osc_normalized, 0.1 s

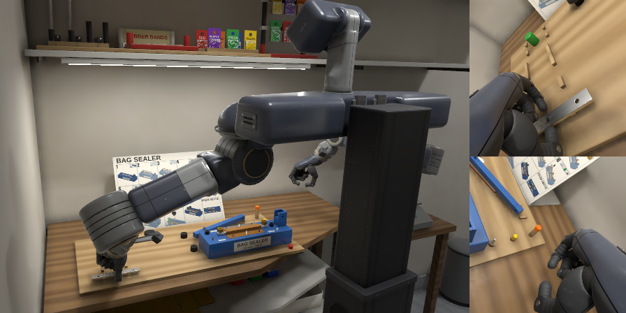R 485 -316 179, 1 0 -100, 85 53 1, 10, tips 17 30 107, 18 65 108, 7 44 74, -10 40 66, -21 39 60. L 451 414 18, 11 9 -99, -99 6 -11, 13, tips 18 -27 107, 17 -66 108, 6 -43 74, -10 -40 66, -21 -39 60. Base. Camera -609 642 657, 83 -49 -25, -50 -86 3

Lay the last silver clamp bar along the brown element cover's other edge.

[0.000, 0.000, 0.000, 0.000, 0.000, 0.000, 0.79, 0.000, 0.000, 0.000, 0.000, 0.000, 0.000, 0.000, 0.000, 0.000, 0.000, 0.000, 0.000, 0.000, 0.000, 0.000, 0.000, 0.000, 0.000, 0.000, 0.000, 0.000, 0.88, 0.000, 0.000, 0.000, 0.000, 0.006, 0.000, 0.000, 0.000, 0.000, 0.000, 0.000, 0.000, 0.000, 0.000, 0.000, 0.000, 0.000, 0.000]
